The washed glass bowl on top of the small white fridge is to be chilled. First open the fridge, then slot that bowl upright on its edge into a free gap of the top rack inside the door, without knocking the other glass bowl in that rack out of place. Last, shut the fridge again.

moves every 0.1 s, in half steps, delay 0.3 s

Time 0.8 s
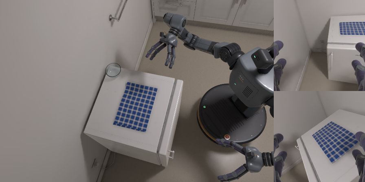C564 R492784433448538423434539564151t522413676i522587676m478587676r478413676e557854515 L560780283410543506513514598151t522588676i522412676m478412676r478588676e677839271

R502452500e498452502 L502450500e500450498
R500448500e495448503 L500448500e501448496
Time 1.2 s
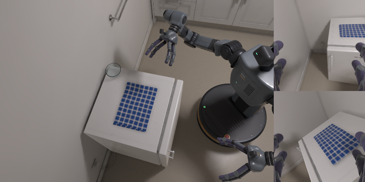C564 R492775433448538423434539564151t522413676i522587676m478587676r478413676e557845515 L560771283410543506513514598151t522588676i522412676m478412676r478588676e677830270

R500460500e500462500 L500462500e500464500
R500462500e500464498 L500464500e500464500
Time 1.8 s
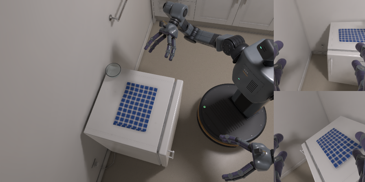C564 R491761433448538423434539564151t522413676i522587676m478587676r478413676e557831515 L560757283410543506513514598151t522588676i522412676m478412676r478588676e677816270

R500462500e502462498 L500462500e500464502
R500460500e502458500 L500458500e500460500
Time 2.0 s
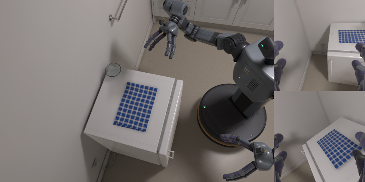C564 R491757433448538423434539564151t522413676i522587676m478587676r478413676e557827515 L560753283410543506513514598151t522588676i522412676m478412676r478588676e677812270

R500458500e500460500 L500458500e500460500
R500456500e498458500 L500458500e500458500
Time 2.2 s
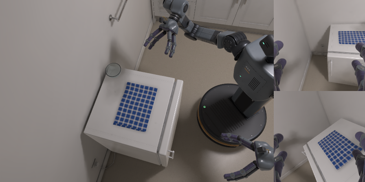C564 R492753433448538423434539564151t522413676i522587676m478587676r478413676e557823515 L560749283410543506513514598151t522588676i522412676m478412676r478588676e677808270

R500458500e500458500 L500458500e500458500
R500458500e500458500 L500456500e500456500
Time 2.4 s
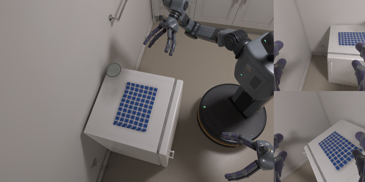C564 R492747433448538423434539564151t522413676i522587676m478587676r478413676e557818515 L560743283410543506513514598151t522588676i522412676m478412676r478588676e677803270

R500458500e500460500 L502458500e500460500
R500460500e500460500 L502460500e500462500
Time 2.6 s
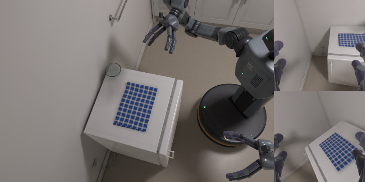C564 R492743433448538423434539564151t522413676i522587676m478587676r478413676e557813515 L560739283410543506513514598151t522588676i522412676m478412676r478588676e677798270

R500462500e502462500 L500462500e500462500
R500460500e500460500 L500460500e500460500
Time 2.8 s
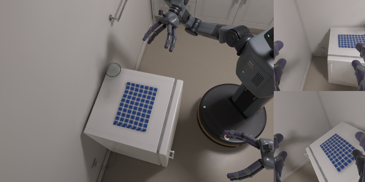C564 R491738433448538423434539564151t522413676i522587676m478587676r478413676e557809515 L560734283410543506513514598151t522588676i522412676m478412676r478588676e677794270

R502460500e500460500 L500460500e500460500
R502458500e500460500 L500460500e500460500
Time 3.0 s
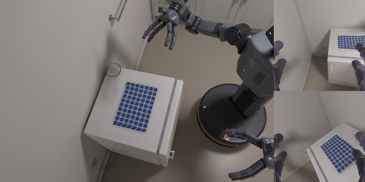C564 R491734433448538423434539564151t522413676i522587676m478587676r478413676e557805515 L561730284410543506513514598151t522588676i522412676m478412676r478588676e677790270

R500458500e500458500 L500458500e500458500
R500458500e500460500 L500458500e500458500
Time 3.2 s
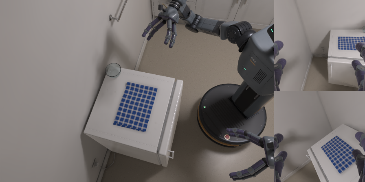C564 R491730433448538423434539564151t522413676i522587676m478587676r478413676e557800515 L560726283410543506513514598151t522588676i522412676m478412676r478588676e677785270

R500460500e500460500 L500460500e500460500
R500462500e500462498 L500462500e500462500
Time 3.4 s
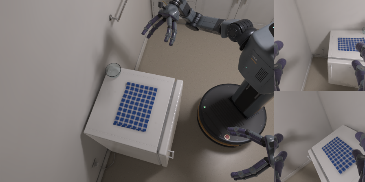C564 R492725433448538423434539564151t522413676i522587676m478587676r478413676e557796515 L560722283410543506513514598151t522588676i522412676m478412676r478588676e677781270

R500460500e500462498 L500460500e500462500
R500458500e500458500 L500458500e500458500
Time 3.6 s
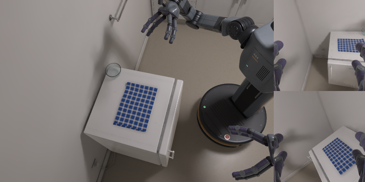C564 R492721433448538423434539564151t522413676i522587676m478587676r478413676e557791515 L560717283410543506513514598151t522588676i522412676m478412676r478588676e677776270

R500460500e502460500 L500460500e500460500
R500460500e502462500 L500460500e500462500
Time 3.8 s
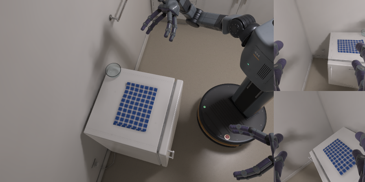C564 R492717433448538423434539564151t522413676i522587676m478587676r478413676e557787515 L560713283410543506513514598151t522588676i522412676m478412676r478588676e677772270

R500460500e500460500 L500460500e500462500
R500462500e500464498 L500462500e500464502
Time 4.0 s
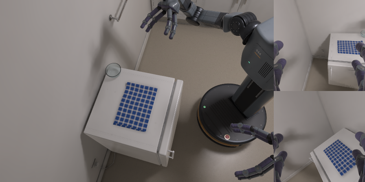C564 R491711433448538423434539564151t522413676i522587676m478587676r478413676e557782515 L560707283410543506513514598151t522588676i522412676m478412676r478588676e677767270

R500470500e505470495 L502470500e499470504
R502476500e505478497 L502476500e499478504
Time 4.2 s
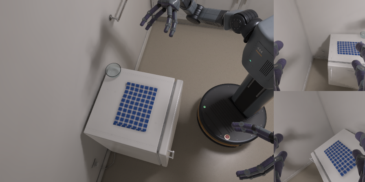C564 R491707433448538423434539564151t522413676i522587676m478587676r478413676e557778515 L560703283410543506513514598151t522588676i522412676m478412676r478588676e677763270

R500484500e502486498 L500484500e500484502
L500492500
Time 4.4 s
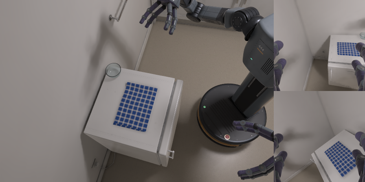C564 R491704433448538423434539564151t522413676i522587676m478587676r478413676e557774515 L560700283410543506513514598151t522588676i522412676m478412676r478588676e677760271

hold
hold
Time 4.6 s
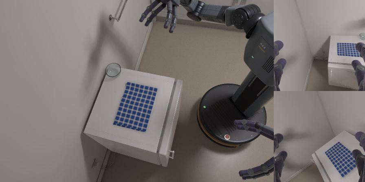C564 R492702433448538423434539564151t522413676i522587676m478587676r478413676e558773514 L561698283410543506513514598151t522588676i522412676m478412676r478588676e677758271

hold
R502498500 L500502502t500499500i500501500m500501500r500499500
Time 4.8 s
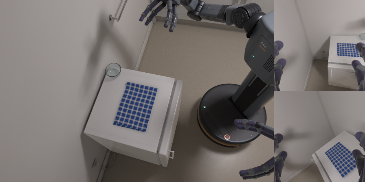C564 R491701433448538423434539564151t522413676i522587676m478587676r478413676e558773514 L561697283410543506513514598151t522588676i522412676m478412676r478588676e677758271

L495524503500500498500t500491500i500509500m500509500r500491500
L489550504501502494500t500488500i500512500m500512500r500488500
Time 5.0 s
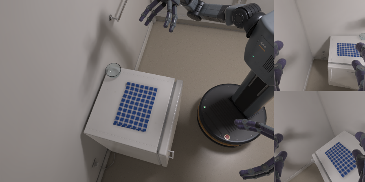C564 R491701433448538423434539564151t522413676i522587676m478587676r478413676e558773515 L560697283410543506513514598151t522588676i522412676m478412676r478588676e677758271

L485576505500504492500t500489500i500511500m500511500r500489500
L480596506500504490500t500492500i500511500m500511500r500489500
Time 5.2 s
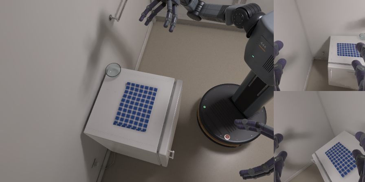C564 R492701433448538423434539564151t522413676i522587676m478587676r478413676e558772515 L560699284410544506513513598151t522585676i522415676m478415676r478585676e677759271

L480604508500504488500t500495500i500511500m500511500r500489500
L480604508501504486500t500495500i500511500m500511500r500489500e507544524
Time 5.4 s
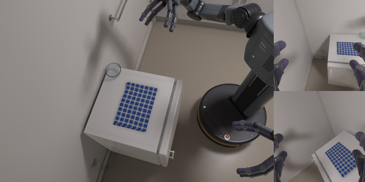C564 R492701433448538423434539564151t522413676i522587676m478587676r478413676e558772515 L559705284411545507514513598136t522577676i522422676m478422676r478578676e678764273

L480604508501504486500t500494500i500511500m500511500r500489500
L478604508501504486500t500493500i500511500m500511500r500489500
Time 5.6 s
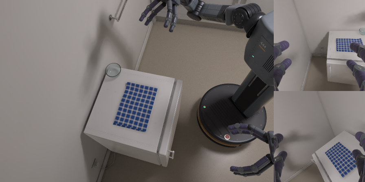C564 R491701433448538423434539564151t522413676i522587676m478587676r478413676e558772515 L557717285413549508516512598125t522573676i522428676m478428676r478572676e679769276

L480604508501506486500t500492500i500511500m500511500r500489500
L480604506501506486500t500492500i500512500m500512500r500488500
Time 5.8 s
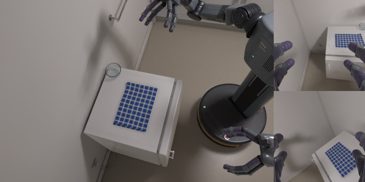C564 R492701433448538423434539564151t522413676i522587676m478587676r478413676e557772515 L555728286416553510518511598115t522570676i522435676m478435676r478565676e680774279

L480604506501506486500t500491500i500512500m500512500r500488500e509524518
L480606506503506486500t500491500i500512500m500512500r500488500
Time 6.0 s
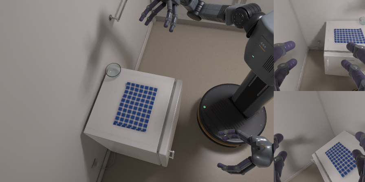C564 R492701433448538423434539564151t522413676i522587676m478587676r478413676e557772515 L552740287419557511520510597104t522565676i522442676m478442676r478558676e682777281

L480606506502504488500t500491500i500512500m500512500r500488500
L478604506500504488500t500491500i500512500m500512500r500488500
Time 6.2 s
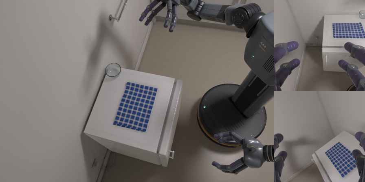C564 R492701433448538423434539564151t522413676i522587676m478587676r478413676e557772515 L550751288422561513523508597092t522560676i522449676m478449676r478551676e683780283

L478604506500506488500t500489500i500512500m500512500r500488500e499518514
L478604506502506490500t500488500i500512500m500512500r500488500e496522518
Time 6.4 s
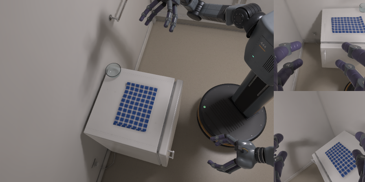C564 R492701433448538423434539564151t522413676i522587676m478587676r478413676e557772515 L548763288425565516526506596079t522554676i522456676m478456676r478544676e684782285

L480606508502506490500t500488500i500506500m500506500r500494500e496522518
L480604508500506492500t500488500i500505500m500505500r500495500e493522515
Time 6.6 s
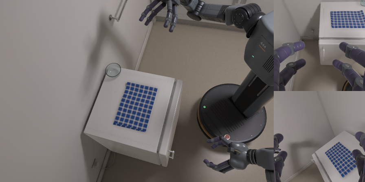C564 R492701433448538423434539564151t522413676i522587676m478587676r478413676e558772515 L546775289429568517528505596067t522549676i522463676m478463676r478537676e684783287

L478604506500504492500t500488500e491522516
L478604508501504494500t500494498i500512497m500512497r500488497e488522518
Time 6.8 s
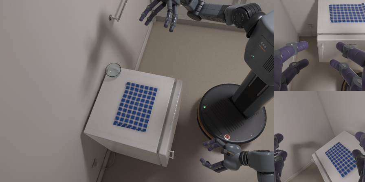C564 R492701433448538423434539564151t522413676i522587676m478587676r478413676e558772514 L543787290432570520530503595052t522541676i522470676m478470676r478530676e684786288

L476604507501506494500t500497500i500501500m500501500r500499500e486524520
L476604507501506496500t500498500e481526521
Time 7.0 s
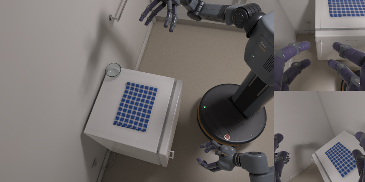C564 R492701433448538423434539564151t522413676i522587676m478587676r478413676e557772515 L541799291435573521533502594042t522533676i522472676m478472676r478528676e682788290

L476602507501504496500e481526521
L476604507500504498500e479526522
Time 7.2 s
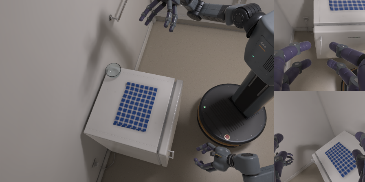C564 R492701433448538423434539564151t522413676i522587676m478587676r478413676e558772515 L539810292437574523535500594032t522529675i522477675m478477675r478523675e681791292

L474604509500504500500e476528526
L474604509500504500500e472528527
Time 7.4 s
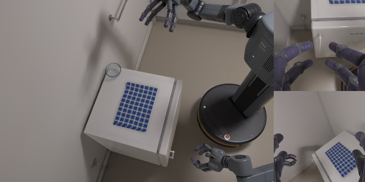C564 R492701433448538423434539564151t522413676i522587676m478587676r478413676e557772515 L535824293439575525537499593034t522527676i522474676m478474676r478526676e678794295

L471604510500506500500e470526529
L469602512502506502500e465526532
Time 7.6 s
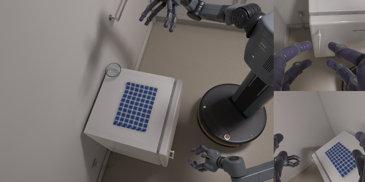C564 R492701433448538423434539564151t522413676i522587676m478587676r478413676e557772515 L532836294440575527539498592034t522527676i522473676m478473676r478526676e675797297

L467600514501504504500e463526533
L465594513499504506500e461524533
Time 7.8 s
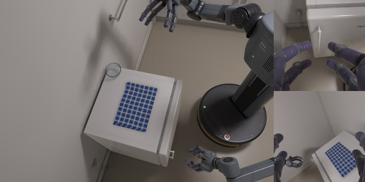C564 R492701433448538423434539564151t522413676i522587676m478587676r478413676e557772515 L530845295441575528541498591034t522527676i522473676m478473676r478527676e672800300

L462584517499502506500e457522532
L460570518499502506500e455518532
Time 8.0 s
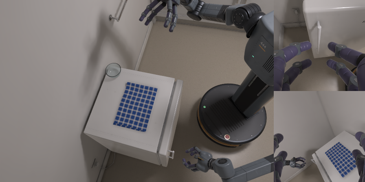C564 R492701433448538423434539564151t522413676i522587676m478587676r478413676e557772515 L527856296441575530543497590034t522527676i522473676m478473676r478527676e667803304

L459554520
L457540520
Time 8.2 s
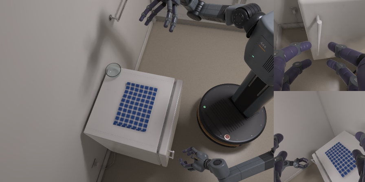C564 R492701433448538423434539564151t522413676i522587676m478587676r478413676e557772515 L523866298440574531545498589034t522527676i522473676m478473676r478527676e662805307

L460530518
L464524517
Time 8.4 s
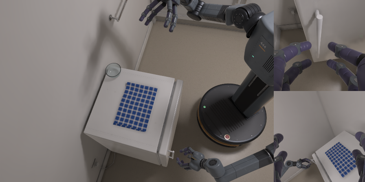C564 R492701433448538423434539564151t522413676i522587676m478587676r478413676e557772515 L517875301439572532546499589034t522527676i522473676m478473676r478527676e657806310

L473516513
L484512509
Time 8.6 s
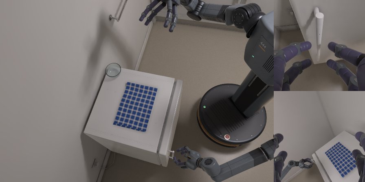C564 R492701433448538423434539564151t522413676i522587676m478587676r478413676e557772515 L513878302439572532546499589034t522527676i522473676m478473676r478527676e652807312

L493504503
hold
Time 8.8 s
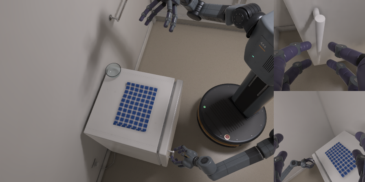C564 R491701433448538423434539564151t522413676i522587676m478587676r478413676e557772515 L510880304439572532546500589034t522527676i522473676m478473676r478527676e648807313

hold
L500500500
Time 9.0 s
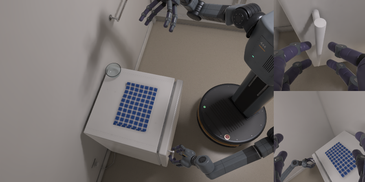C564 R491701433448538423434539564151t522413676i522587676m478587676r478413676e557772515 L508881305439572531545500589034t522527676i522473676m478473676r478527676e647807313

R498502502t500504500i500496500m500496500r500504500 Lt500496500i500505500m500505500r500495500
R491514502502500500500t500512500i500488500m500488500r500512500 L498500502t500495500
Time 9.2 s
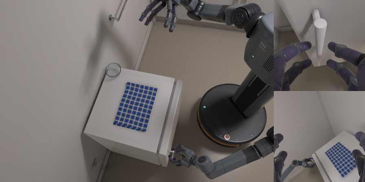C564 R492701433448538423434539564151t522413676i522587676m478587676r478413676e557772515 L508881305439572531545500589034t522527676i522473676m478473676r478527676e647807313

R483530505506500501500 Lt500495500i500505500m500505500r500495500
R472546507510500500500t500509500i500489500m500489500r500511500 L498498500t500495500i500505500m500505500r500495500
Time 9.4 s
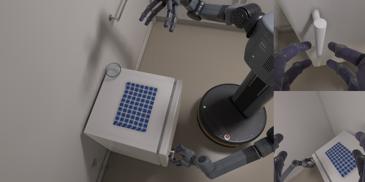C564 R491701433448538423434539564151t522413676i522586676m478586676r478414676e558773515 L508881305439572531545500589033t522526676i522474676m478474676r478526676e647807313

R466558507514500501500t500506500i500489500m500489500r500511500 L498498500t500495500i500505500m500505500r500495500
R463564509516500501500t500505500i500489500m500489500r500511500 L498498500t500495500i500505500m500505500r500495500
